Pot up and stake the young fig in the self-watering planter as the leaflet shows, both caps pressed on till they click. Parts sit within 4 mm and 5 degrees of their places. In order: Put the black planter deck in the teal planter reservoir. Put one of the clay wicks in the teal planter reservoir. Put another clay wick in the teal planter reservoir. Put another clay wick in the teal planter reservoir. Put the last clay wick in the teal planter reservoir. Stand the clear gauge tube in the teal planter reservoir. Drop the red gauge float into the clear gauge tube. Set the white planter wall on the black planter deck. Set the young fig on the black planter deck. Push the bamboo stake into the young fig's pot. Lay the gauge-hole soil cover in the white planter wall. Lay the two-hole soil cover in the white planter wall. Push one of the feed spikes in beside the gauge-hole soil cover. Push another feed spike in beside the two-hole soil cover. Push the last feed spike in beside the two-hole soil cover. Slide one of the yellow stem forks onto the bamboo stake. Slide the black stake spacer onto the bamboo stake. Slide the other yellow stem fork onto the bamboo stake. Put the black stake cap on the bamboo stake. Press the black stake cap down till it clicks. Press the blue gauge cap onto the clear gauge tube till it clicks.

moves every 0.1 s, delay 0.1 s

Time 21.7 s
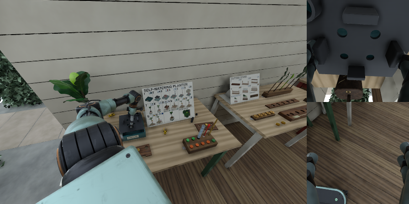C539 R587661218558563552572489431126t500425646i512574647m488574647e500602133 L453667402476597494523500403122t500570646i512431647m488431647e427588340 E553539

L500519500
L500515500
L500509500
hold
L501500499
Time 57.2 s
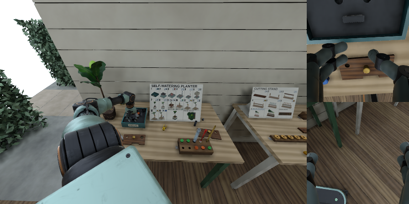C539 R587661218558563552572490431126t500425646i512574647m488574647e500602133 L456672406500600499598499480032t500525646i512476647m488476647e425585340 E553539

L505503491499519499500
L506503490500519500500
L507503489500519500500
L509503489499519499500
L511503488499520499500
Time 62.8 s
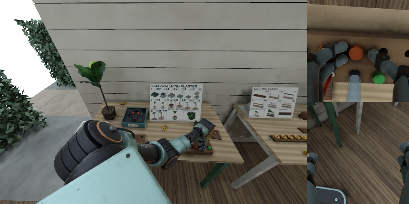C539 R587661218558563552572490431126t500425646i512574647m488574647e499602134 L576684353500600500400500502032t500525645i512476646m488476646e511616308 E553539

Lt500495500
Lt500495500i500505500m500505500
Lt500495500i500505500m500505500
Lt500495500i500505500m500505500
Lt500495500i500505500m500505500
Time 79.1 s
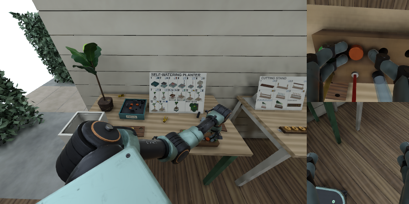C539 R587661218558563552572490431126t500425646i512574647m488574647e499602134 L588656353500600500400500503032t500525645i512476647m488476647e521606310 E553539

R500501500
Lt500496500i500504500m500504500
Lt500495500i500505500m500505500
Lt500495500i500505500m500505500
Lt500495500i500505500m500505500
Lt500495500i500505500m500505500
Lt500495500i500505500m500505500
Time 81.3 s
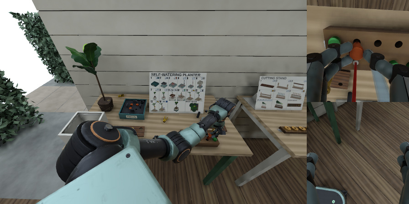C539 R587661218558563552572490431126t500425646i512574647m488574647e499603133 L587645352501600500400501503015t500516645i512484646m488484646e522605310 E553539

L483497494499500492500
L474501497501499490500
L464499501503498488500
L456494507505497488500
L452489513507496490500
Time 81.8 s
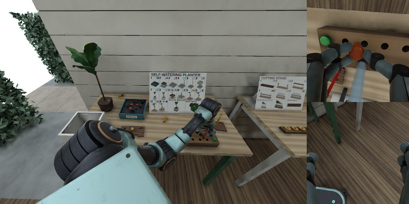C539 R587661218558563552572490432126t500425646i512574647m488574647e499602134 L575642351519598502402519502015t500516645i512484646m488484646e509617307 E553539

L452486518509495493500
L453485523509493495500
L456487527508491498500
L458489533506489501500
L461493537504487503500
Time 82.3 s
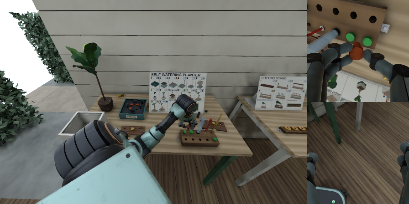C539 R587661218558563552572490432126t500425646i512574647m488574647e500602133 L551635363527594520404529493015t500516645i512484646m488484646e481625316 E553539

L462495540502485504500
L464498540500483504500
L465499541499482503500
L466501539498481503500
L466501538498481503500
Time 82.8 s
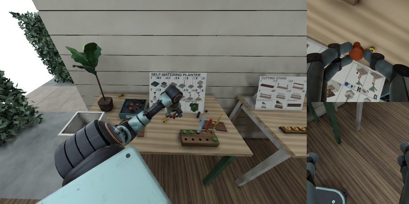C539 R587661218558563552572490432126t500425646i512574647m488574647e499602133 L532633384514595527409523467015t500516645i512484646m488484646e464615332 E553539

L467501535497481502500
L467501533497481502500
L468502530497482501500
L468502529497482500500
L467501527497481500500
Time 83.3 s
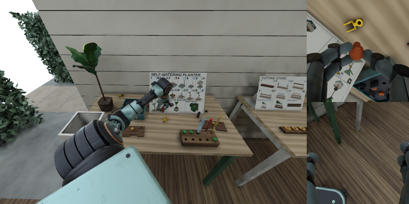C539 R587661218558563552572490431126t500425646i512574647m488574647e499602133 L515634401502597524425517436015t500516645i512484646m488484646e455604341 E553539

L467501524496481500500
L467501523496482500500
L468501522497482499500
L467501520497481499500
L467502518497482499500
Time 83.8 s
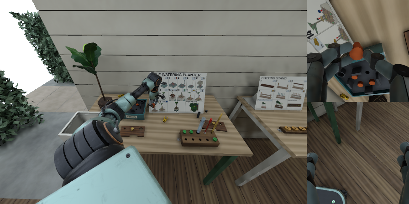C539 R587661218558563552572490431126t500425646i512574647m488574647e499602133 L497634414496599517451513414015t500516645i512484646m488484646e449595346 E553539

L466502517497482499500
L467502515497481498500
L468502513497481498500
L467503512497481498500
L468504510497482497500
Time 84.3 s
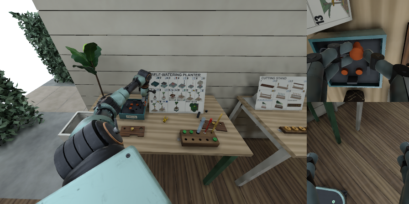C539 R587661218558563552572490431126t500425646i512574647m488574647e500602133 L480635422495599509482508402015t500516645i512484646m488484646e444588348 E553539

L469504509497482497500
L472504507497484498500
L475505505497485498500
L480506503498488498500
L484508502499490499500
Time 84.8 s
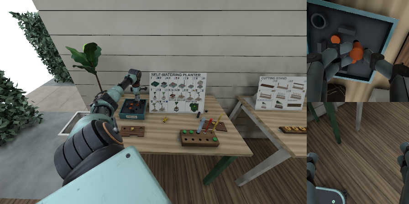C539 R587661218558563552572490431126t500425646i512574647m488574647e500602133 L465637426498600502513502401015t500516645i512484646m488484646e441583350 E553539

L490514501
L496519500499498500500
L500520499
L501517499
L501510499501500500500
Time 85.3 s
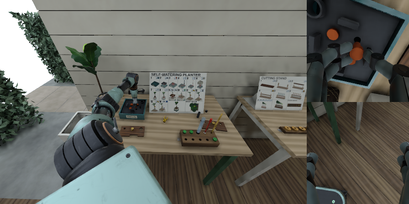C539 R587661218558563552572490431126t500425646i512574647m488574647e499602133 L462645426499600500519500402015t500516645i512484646m488484646e443585349 E553539

hold
hold
hold
L500502500
L501503500
L501505499
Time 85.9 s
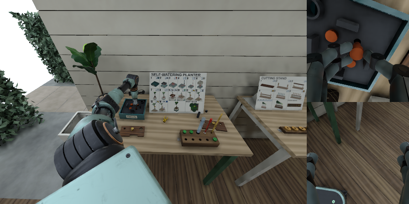C539 R587661218558563552572490431126t500425646i512574647m488574647e500603133 L462647426499600501519501402015t500516645i512484646m488484646e443586349 E553539

L500505499
L500507499
L500509500
L501513500
L500516499
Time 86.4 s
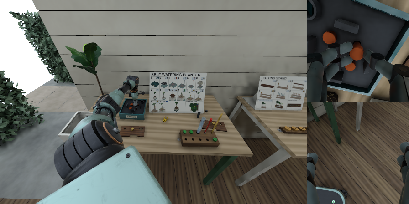C539 R587661218558563552572490431126t500425646i512574647m488574647e500603133 L462650426499600501519501402015t500516645i512484646m488484646e444587349 E553539

L500516499
L500513499500500500500
L500508499
hold
hold
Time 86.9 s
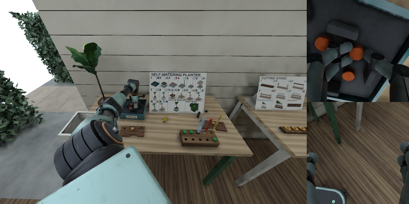C539 R587661218558563552572490431126t500425646i512574647m488574647e500602133 L462657426499600501519501402015t500516645i512484646m488484646e447589349 E553539

Lt500496499i500503499m500503499
Lt500501500i500501500m500501500
Lt500502500i500499500m500498500
L500500499t500503500i500497500m500497500
L500493499t500504500i500496500m500496500
L500486499t500506500i500493500m500494500
L500480500t500505500i500495500m500495500
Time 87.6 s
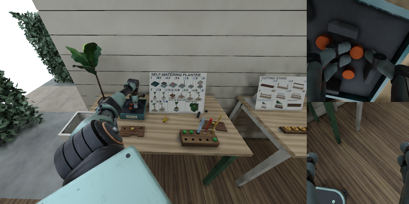C539 R587661218558563552572490431126t500425646i512574647m488574647e499603133 L462655426499600501519501402023t500520645i512480647m488481647e446589348 E553539

L501479499m500496500
L507481497500500498500t500502500
L514485495499500496500
L522488492499499496500
L531490489499499496500
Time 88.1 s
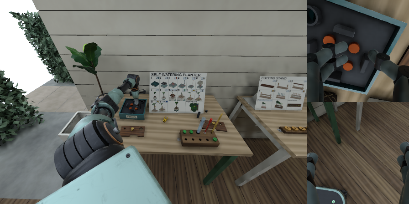C539 R587661218558563552572489431126t500425646i512574647m488574647e500603133 L466645425503600500520500402032t500525645i512476647m488476647e442586349 E553539

L539492484499500495500
L544493480499500494500
L546494476499499493500
L547494474499498493500
L547495473500498492500
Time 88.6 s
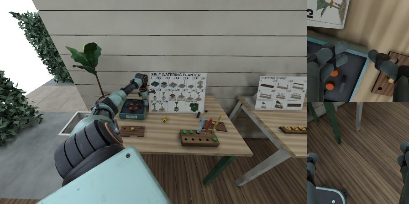C539 R587661218558563552572490431126t500425646i512574647m488574647e499603133 L488641415512599499521497402032t500525645i512476647m488476647e441588347 E553539

L548495471501497491500
L546495470502497491500
L546493469502497490500
L545493468502496490500
L545492467503496489500
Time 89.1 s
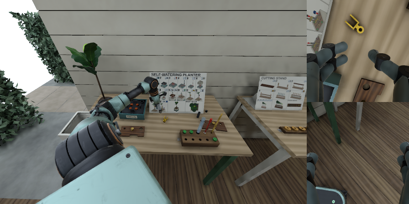C539 R587661218558563552572490431126t500425646i512574647m488574647e499603133 L513637400527596503525496403032t500525645i512476647m488476647e440592345 E553539

L544491468504496489500
L543490468504495489500
L543489467504495489500
L542488467505495488500
L543487467505495488500
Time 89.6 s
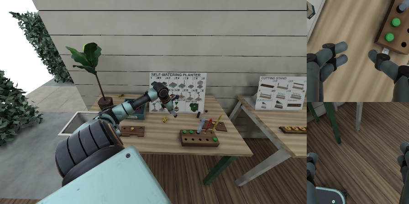C539 R587661218558563552572490431126t500425646i512574647m488574647e499603133 L536632384544589513533498406033t500525645i512476647m488476647e442600340 E553539

L543486467506495488500
L543484468506494488500
L540484469506494488500
L536486473506495489500
L532489477506495489500
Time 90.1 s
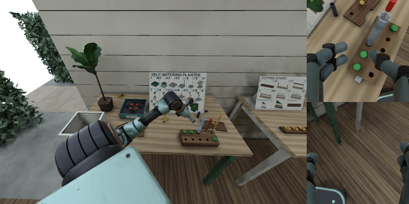C539 R587661218558563552572490431126t500425646i512574647m488574647e499603134 L558623368560575527542499409033t500525645i512476647m488476647e458618327 E553539

L526492484506496491500
L519497490505497493500
L514504497502498495500
L511509503
L507507504
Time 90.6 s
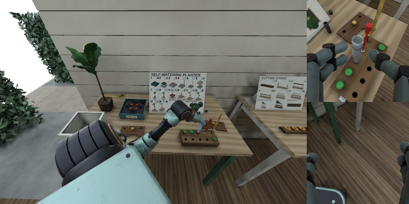C539 R587661218558563552572490431126t500425646i512574647m488574647e499603134 L570621362567565536548500412033t500525645i512476647m488476647e473628310 E553539

hold
L500501499501500500500
L499501499
hold
hold
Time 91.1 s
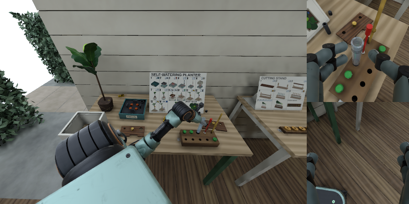C539 R587661218558563552572490431126t500425646i512574647m488574647e499603134 L571622363567564537548500412033t500525645i512476647m488476647e475629309 E553539

hold
L505506503
L510511506
L512513507
L510511505500500499500
L506506503
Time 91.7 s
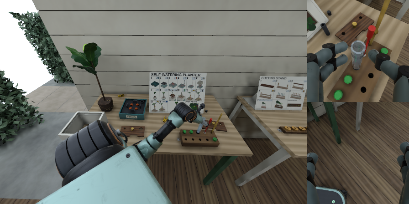C539 R587661218558563552572490431126t500425646i512574647m488574647e499603134 L575626365567564536548500412033t500525645i512476647m488476647e477629308 E553539

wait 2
L499501499
Lt500496500i500504500m500504500
Li500505500m500505500
Lt500496500i500505500m500505500
Lt500496500i500505500m500505500
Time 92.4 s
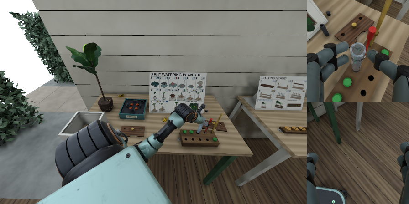C539 R587661218558563552572490431126t500425646i512574647m488574647e499603134 L576627366568564537548500412027t500523645i512479647m488478647e478629307 E553539

Lt500496500i500505500m500505500
Lt500496500i500505500m500505500
Lt500501500i500505500m500502500
Lt500494498i500504498m500504498
Lt500487495i500508496m500509496
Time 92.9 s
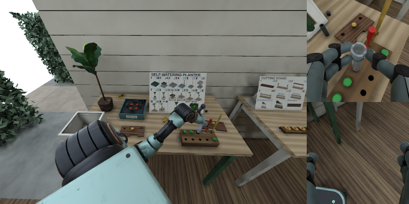C539 R587661218558563552572490431126t500425646i512574647m488574647e499603134 L576627366568564537548500412019t500520646i512484647m488484647e478629307 E553539

Lt500481492i500511495m500512495
Lt500483493
Li500512496m500512496
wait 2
L500495500
L500490499
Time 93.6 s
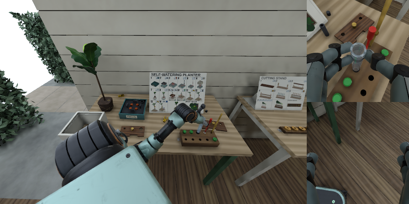C539 R587661218558563552572490431126t500425646i512574647m488574647e499603134 L576627366568564536548500412016t500517645i512485646m488485646e478629307 E553539

L499487499
L499486499
L500485500
L500485500
L500481500
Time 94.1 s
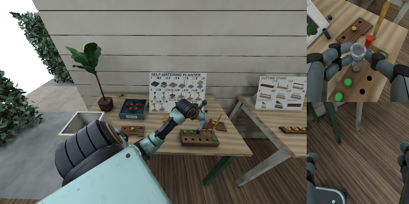C539 R587661218558563552572490431126t500425646i512574647m488574647e499603134 L576619366568564537548500412016t500517645i512485646m488485646e480628310 E553539

L500476500500499500500
L499471503500494500500
L497469508500489500500
L492468516500485500500
L486471523500484500500
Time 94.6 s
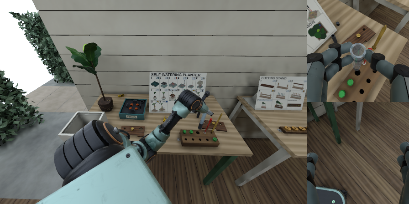C539 R587661218558563552572490431126t500425646i512574647m488574647e499603134 L575605368563564543557500417016t500517645i512485646m488485646e488624313 E553539

L478474531500484500500
L471477536500483500500
L465480537500483500500
L463483535500485500500
L460485533501485500500
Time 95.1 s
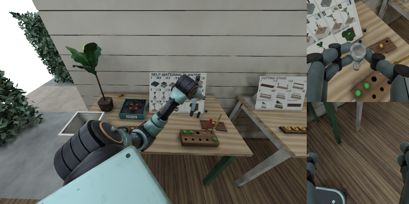C539 R587661218558563552572490431126t500425646i512574647m488574647e499602133 L561593385548564560578499438016t500517645i512485646m488485646e487616327 E553539

L458486532501485500500
L457487531500485500500
L456487531500485500500
L455488530500485500500
L454490529500485500500
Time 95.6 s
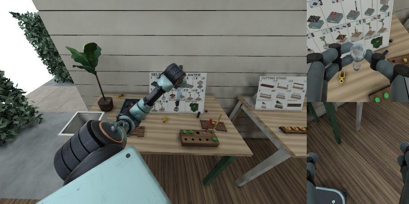C539 R587661218558563552572490432126t500425646i512574647m488574647e499602133 L538585403531564571592500460016t500517645i512485646m488485646e468605342 E553539

L455491528500485500500
L454492529500484500500
L454494529500484500500
L454496529500484500500
L455498528501484500500
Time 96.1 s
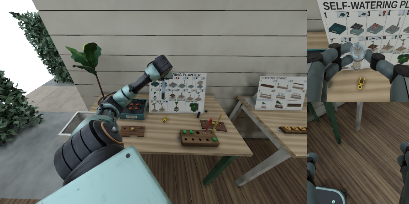C539 R587661218558563552572490432126t500425646i512574647m488574647e500602133 L514581418510564576599499488016t500517645i512485646m488485646e447588349 E553539

L455500528501483500500
L456503529500483500500
L455506531500482500500
L457512530500482500500
L460518530500482500500
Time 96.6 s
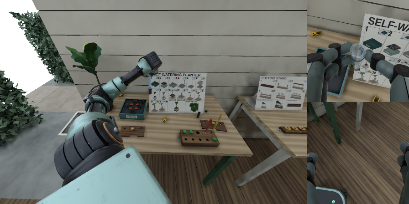C539 R587661218558563552572490431126t500425646i512574647m488574647e500602133 L490582434487564576598499518016t500517645i512485646m488485646e437576350 E553539

L466525528500484501500
L472531525500485501500
L481535517501489501500
L488537511501493500500
L494534506501496500500
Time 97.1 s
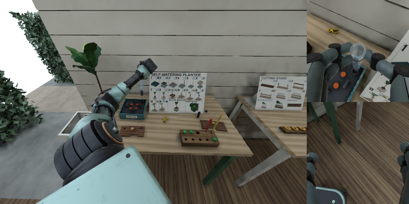C539 R587661218558563552572490431126t500425646i512574647m488574647e499602133 L475597446468564570591499542016t500517645i512485646m488485646e442583350 E553539

L498530502
L500524500
L500519499
L500511499
hold
